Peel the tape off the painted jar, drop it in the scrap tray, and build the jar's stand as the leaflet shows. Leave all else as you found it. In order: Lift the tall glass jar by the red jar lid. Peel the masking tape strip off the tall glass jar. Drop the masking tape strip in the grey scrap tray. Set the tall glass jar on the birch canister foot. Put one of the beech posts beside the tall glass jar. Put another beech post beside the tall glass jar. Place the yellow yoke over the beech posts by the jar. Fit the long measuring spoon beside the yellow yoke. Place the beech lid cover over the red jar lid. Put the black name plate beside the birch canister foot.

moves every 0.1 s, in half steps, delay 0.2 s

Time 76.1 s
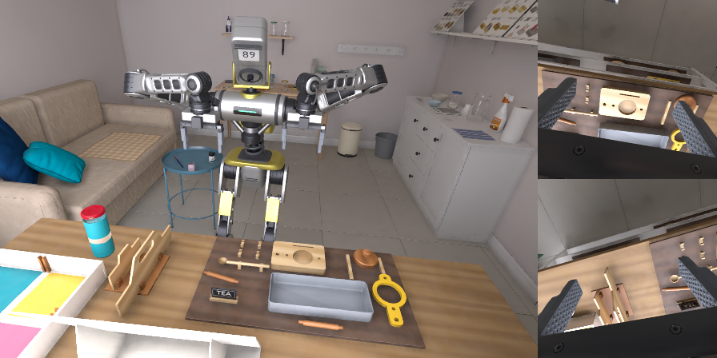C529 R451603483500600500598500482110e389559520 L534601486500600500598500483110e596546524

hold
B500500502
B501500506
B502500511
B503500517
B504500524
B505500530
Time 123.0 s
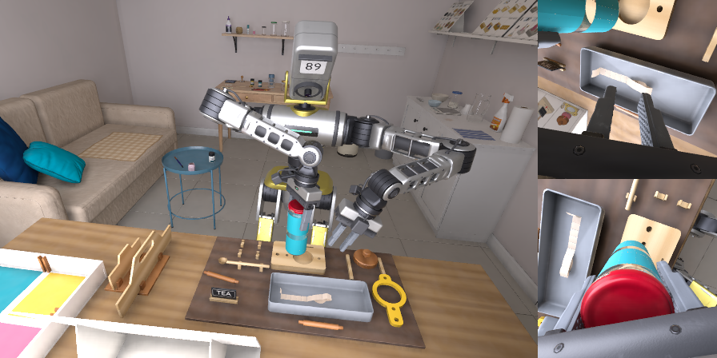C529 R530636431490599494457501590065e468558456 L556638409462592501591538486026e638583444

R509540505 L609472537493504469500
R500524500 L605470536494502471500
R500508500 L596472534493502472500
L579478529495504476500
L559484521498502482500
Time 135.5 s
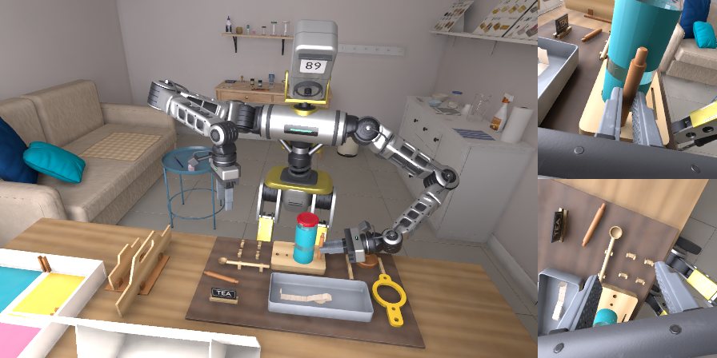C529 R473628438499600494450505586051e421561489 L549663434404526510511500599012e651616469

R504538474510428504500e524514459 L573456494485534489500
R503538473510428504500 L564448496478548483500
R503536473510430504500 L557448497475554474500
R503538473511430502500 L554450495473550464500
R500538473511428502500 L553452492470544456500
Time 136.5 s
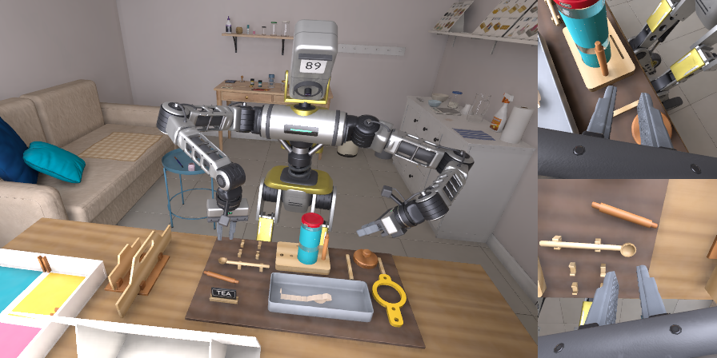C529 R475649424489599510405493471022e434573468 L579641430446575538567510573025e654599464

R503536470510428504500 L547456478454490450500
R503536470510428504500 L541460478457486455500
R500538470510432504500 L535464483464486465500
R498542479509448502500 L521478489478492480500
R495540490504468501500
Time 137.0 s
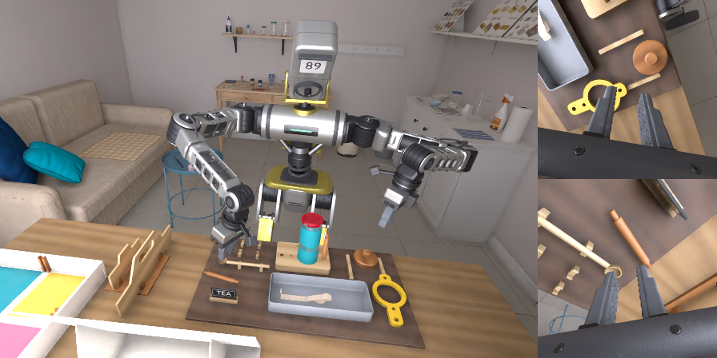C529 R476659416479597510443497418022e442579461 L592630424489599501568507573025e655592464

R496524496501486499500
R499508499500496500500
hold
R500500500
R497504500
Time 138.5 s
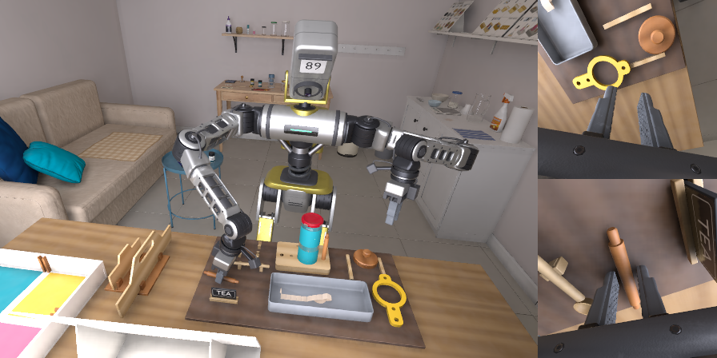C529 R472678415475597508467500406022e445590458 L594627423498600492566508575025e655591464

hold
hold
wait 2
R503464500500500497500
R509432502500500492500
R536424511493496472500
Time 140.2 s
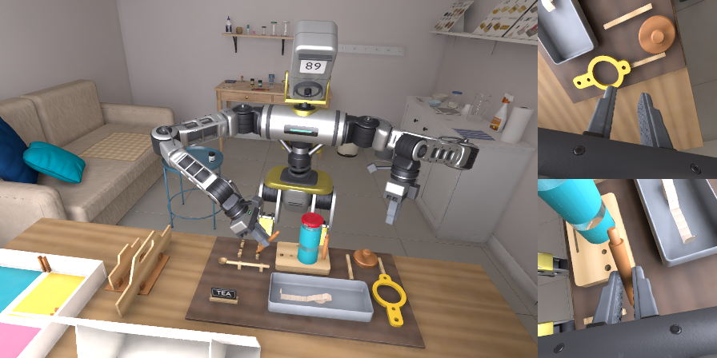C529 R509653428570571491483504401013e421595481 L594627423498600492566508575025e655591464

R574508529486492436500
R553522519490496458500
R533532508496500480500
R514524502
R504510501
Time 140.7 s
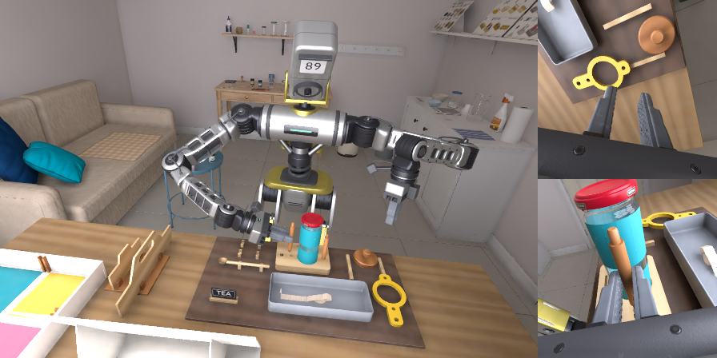C529 R527655435596527490490500400013e425622490 L594627423498600492566508575025e655591464

hold
hold
R501504501
R500506500
R499508501
R499508501
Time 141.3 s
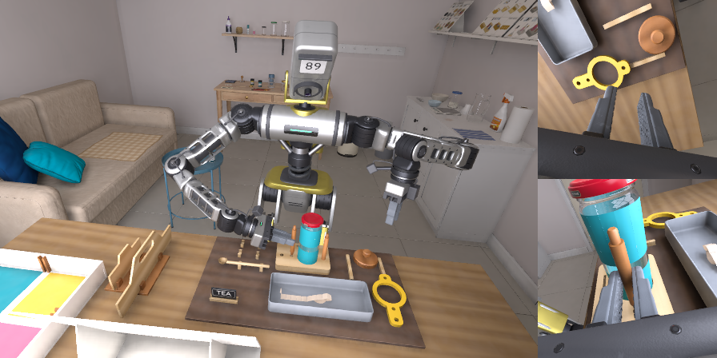C529 R528658435596526490490500401013e427625491 L594627423498600492566508575025e655591464

R500508500
R500508500
R500510500
R500512500
R500510500
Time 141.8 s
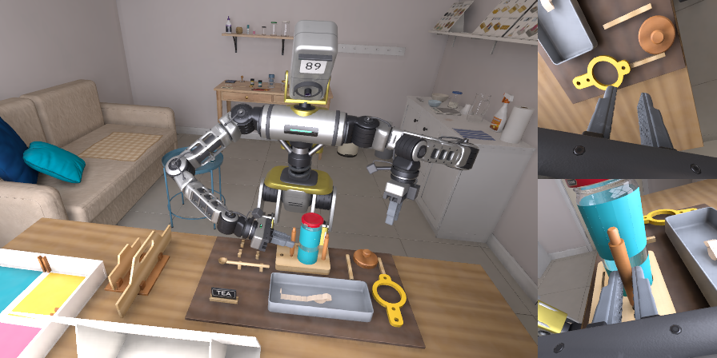C529 R528660435596526490490500401013e427627491 L594627423498600492566508575025e655591464

R500510500
R500510500
R500510500
R499508499
hold
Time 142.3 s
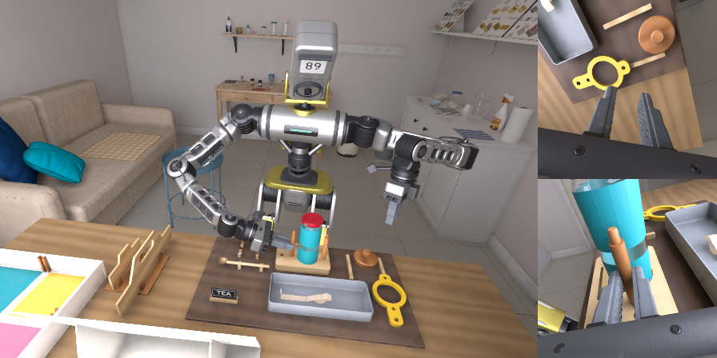C529 R528663436596526490490500401013e428628492 L594627423498600492566508575025e655591464

R500500500500500500500
hold
hold
hold
hold
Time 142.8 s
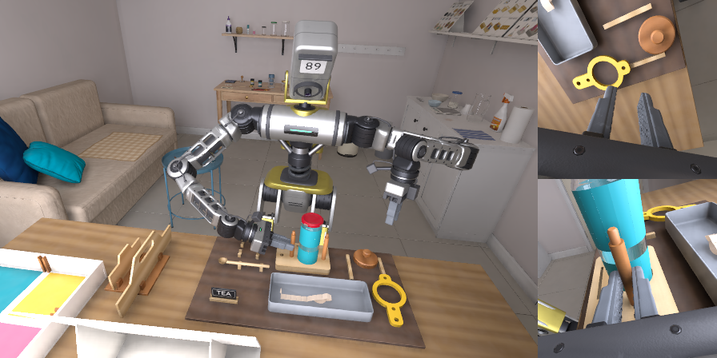C529 R528663436596525490490500401013e428628492 L594627423498600492566508575025e655591464

hold
R501500499500500503513
hold
R499500499
hold
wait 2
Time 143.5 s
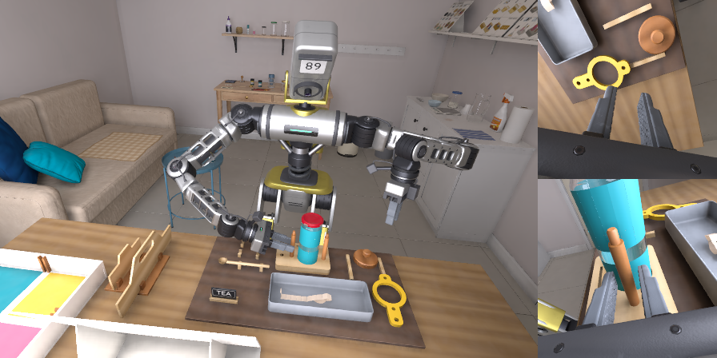C529 R528663435596527490490500400026e428628491 L594627423498600492566508575025e655591464

hold
R487498502
R472492504
R453488516
R441486533
R442488558
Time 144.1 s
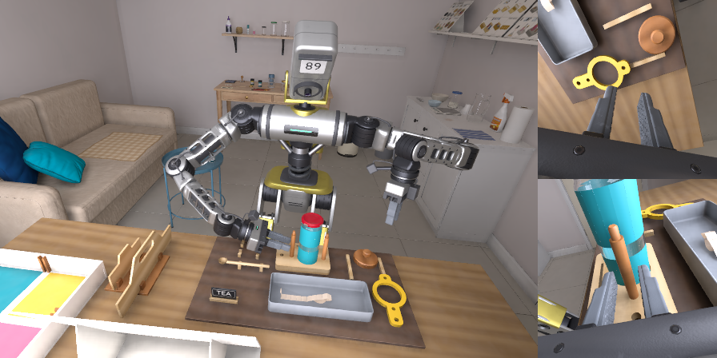C529 R524661436596526490490500401026e426627493 L594627423498600492566508575025e655591464

R457494583
R468498595
R469500596
R469500593
R472500588
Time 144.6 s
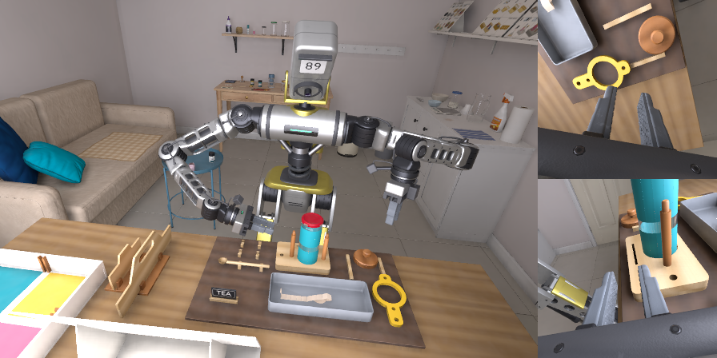C529 R511660455596527490490500401026e416620510 L594627423498600492566508575025e655591464

R478500572
R483500555
R492500533
R498500514
hold
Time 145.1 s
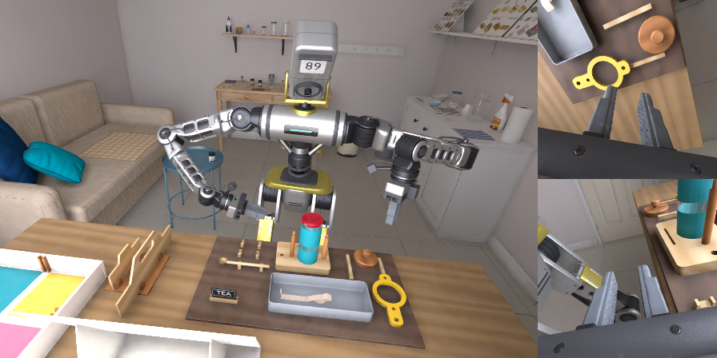C529 R505660475596527490490500401026e411610526 L594627423498600492566508575025e655591464

hold
hold
B500500507
B500500521
B500500533
B500500534
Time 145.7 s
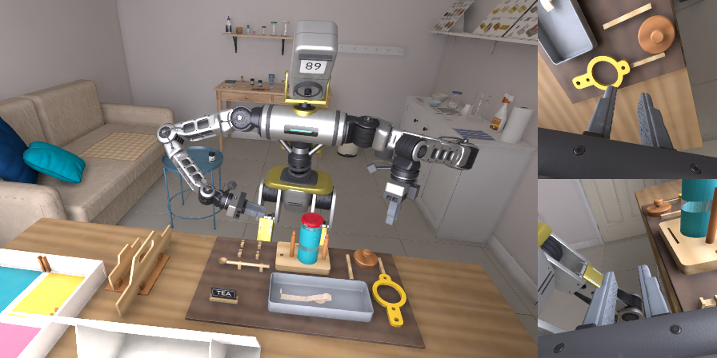C529 R505659475596526491491500400026e410609526 L595627423498600492566508575025e655591465

L501500501 B500500522
L500500500 B495500505
B482500491
L499498501 B466500484
B455501481
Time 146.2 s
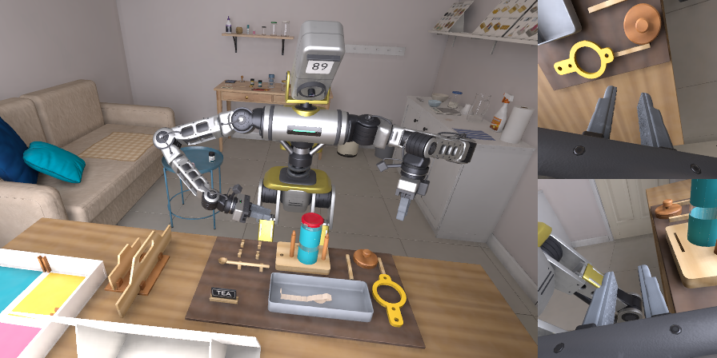C529 R509660473596527499499500400026e411609516 L604627429498600492559508581025e660591476

B453501481
B460501484
B474500490
hold
hold
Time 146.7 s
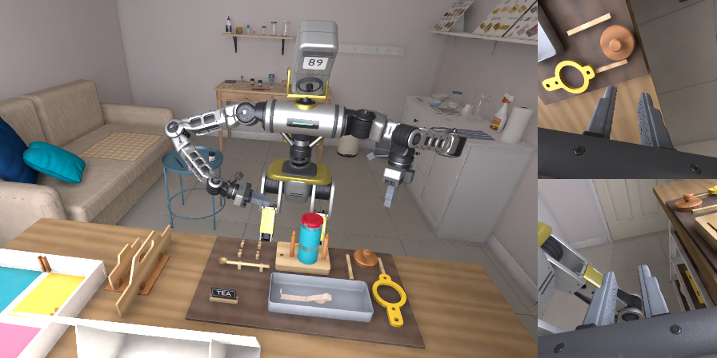C529 R509659496596527493493500400026e413609545 L600627446498600491564508577025e660591489

hold
hold
hold
hold
L499518475503502500540
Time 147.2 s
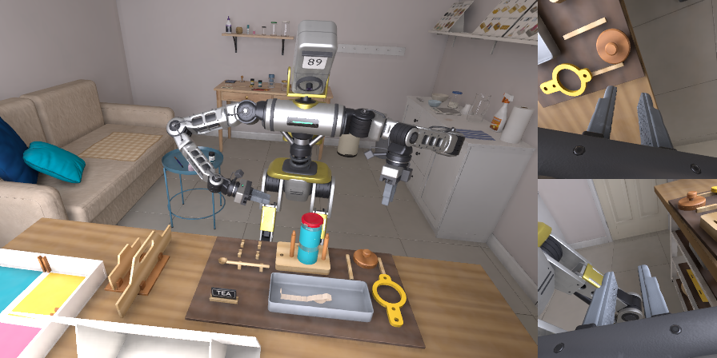C529 R509659498596527493492500400026e414609548 L600627448498600492564508576025e660591490

L495536449504506498540
L493550431507508498540
L492554425507508498537
L492554423507510498500
L492554420507510498500
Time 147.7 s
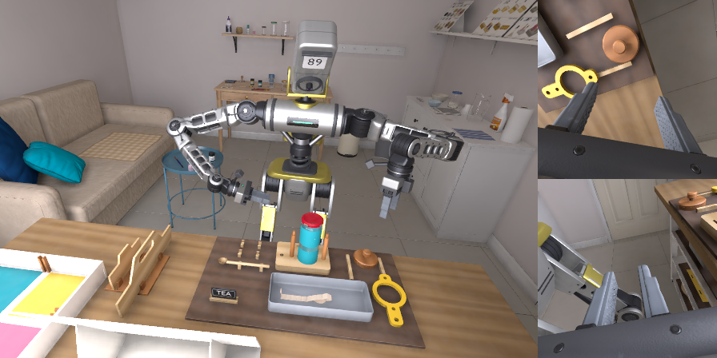C529 R509660498596527493492500400026e414609548 L599633439498600495567505574076e656594484

L492556420507510498500
L492556420504508498500
L493554421504508498500
L492552423506510500500
L492550428507510498500
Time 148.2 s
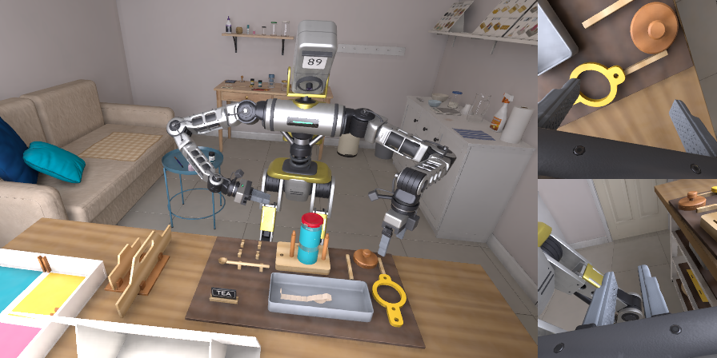C529 R509659498596527493492500400026e414609548 L597648418500600502573499568102e643600472

L494546435504508498500
L495542458501504499500
L499538480
L500524494
hold
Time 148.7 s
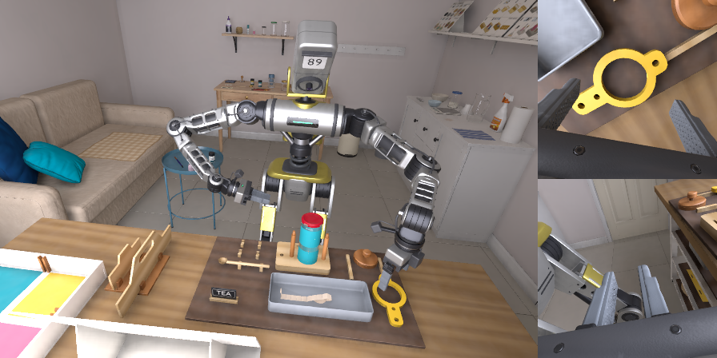C529 R509660498596527493492500400026e414609548 L596661401501600508578494563102e627604461

hold
hold
L503530503501500499500
L503558506
L502564507501500499500
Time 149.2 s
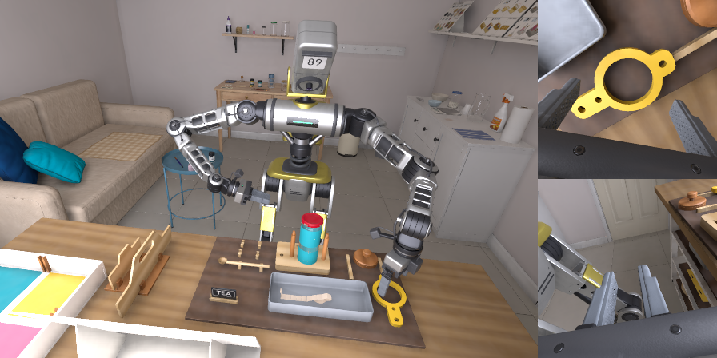C529 R509659498596527493492500400026e414609548 L596664400501600508578494563102e626605461

L500546503
L501526501
hold
hold
hold
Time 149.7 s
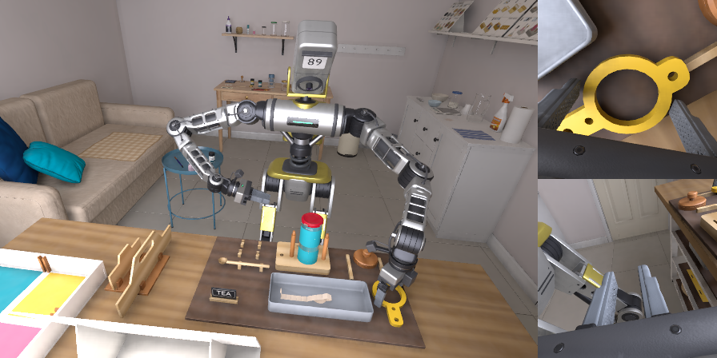C529 R509659498596527493492500400026e414609548 L596677401502600509578493563102e624610462

L500500500500500500460
L500500500500500500460
L500500500500500500460
L500500500500500500490
L500500500500500500490
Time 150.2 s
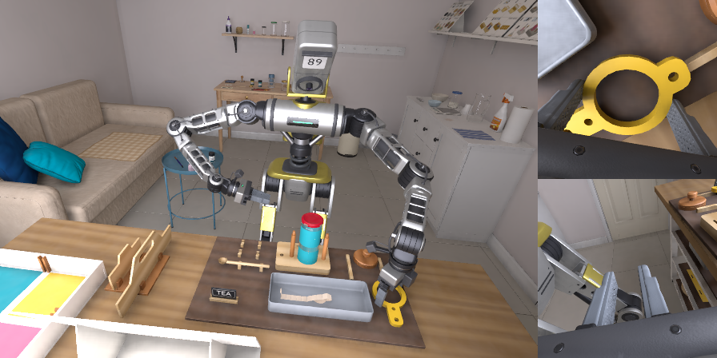C529 R509659498596527493492500400026e414609548 L596677401502600508578493563092e624610462

L500500500500500500490
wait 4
L497464500
L494426503500504500500
L478406512499518501500
L462408524499532501500
L450410531499540501500
L442414534500546503500
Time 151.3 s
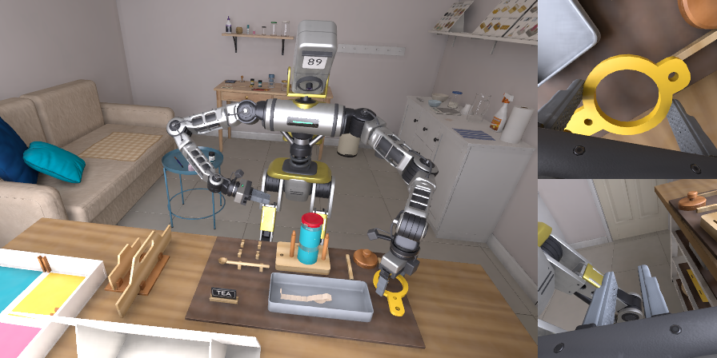C529 R509659498596527493492500400026e414609548 L594664402502600508581494558092e627605462

L438418535500550503500
L434422540500552503500
L430428542500556503500e481462485
L424434545500560503500e478454485
Re500500500 L420442546499564501500e471448484
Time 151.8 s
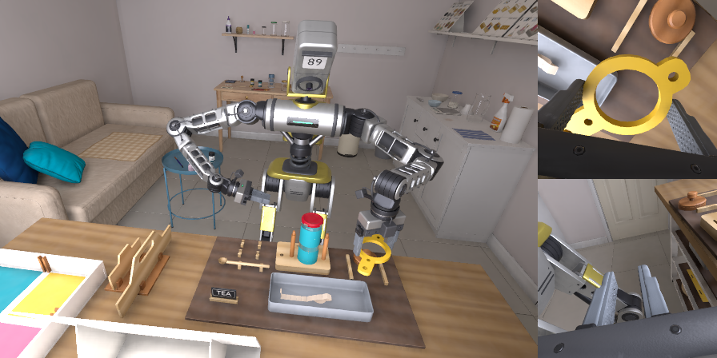C529 R509660498596527493492500400026e414609548 L579641412503600505598496519092e627597460

L416452551499566504500e467456483
L413466551499568504500e461460486
L412480552499570504500e454474485
L413496551499568504500e453490487
L421508545499562504500
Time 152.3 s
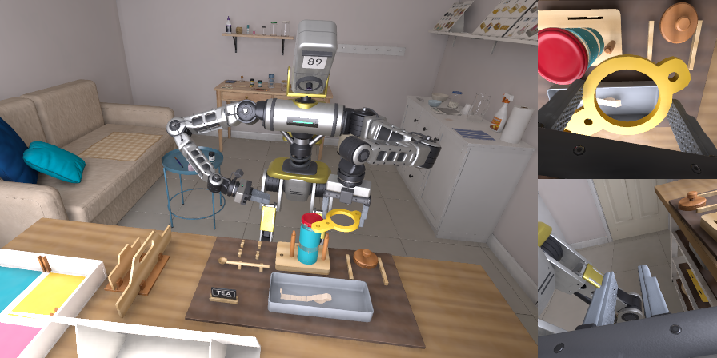C529 R509659498596527493492500400026e414609548 L557627424502600502592499460092e619585456

L448524531500542503500
L474534517499520501500
L492526506499506501500
hold
hold
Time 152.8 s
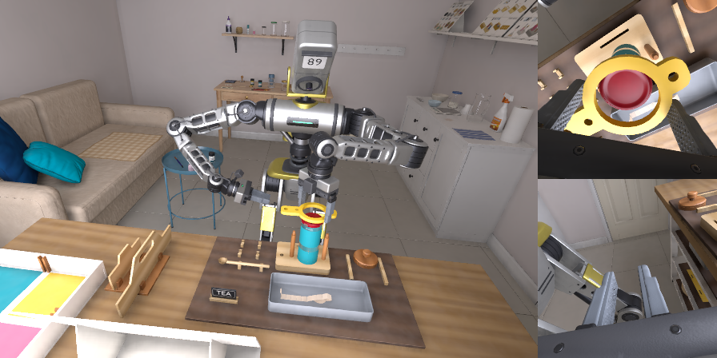C529 R509660498596527493492500400026e414609548 L540631434501600500564500423092e609586453

hold
hold
hold
L500500497
hold
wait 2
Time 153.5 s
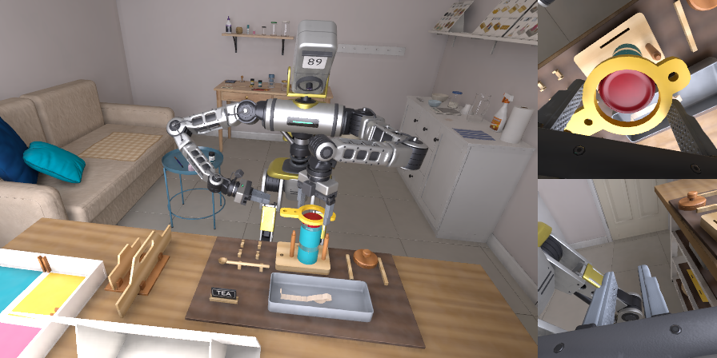C529 R509659498596527493492500400026e414609548 L540632434500600500564500423092e609587453

L500502500
L501506501501500499500
L501508501
L501508501
L500508500
L500510500
L500512500
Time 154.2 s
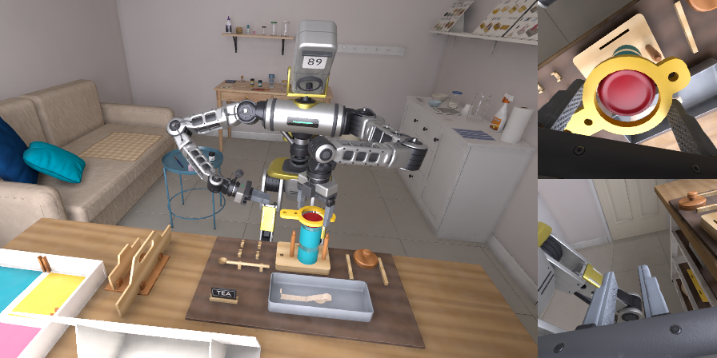C529 R509659498596527493492500400026e414609548 L540633434501600500564500423092e609587453

L500512500
L500510500
L500512500
L500514500
L500512500
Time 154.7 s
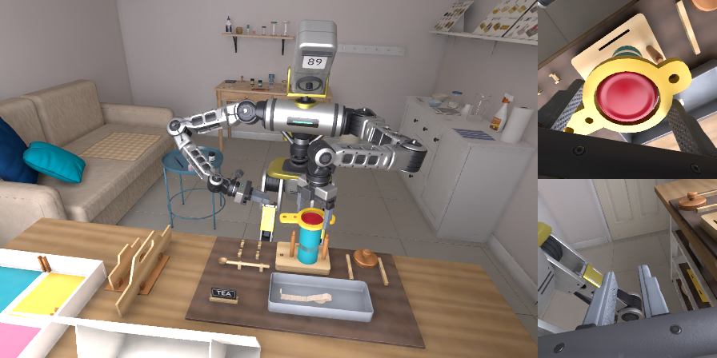C529 R509659498596527493492500400026e414609548 L540636434501600501564500423092e609589453

L500510500
L500510500
L500510500
L501510499
L501510499
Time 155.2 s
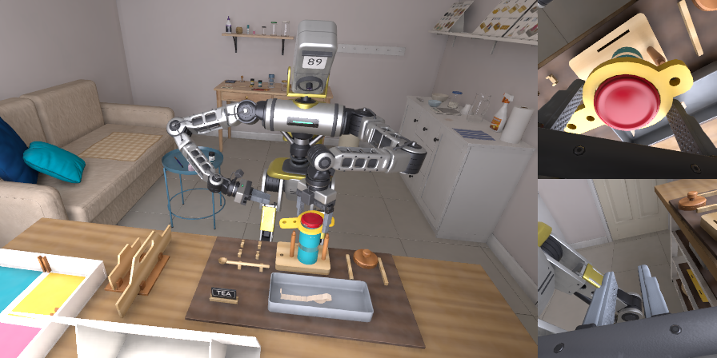C529 R509659498596527493492500400026e414609548 L540639434501600500564500423093e609590453

L500512500
L499512499
L499510499
L500510500
L500510500
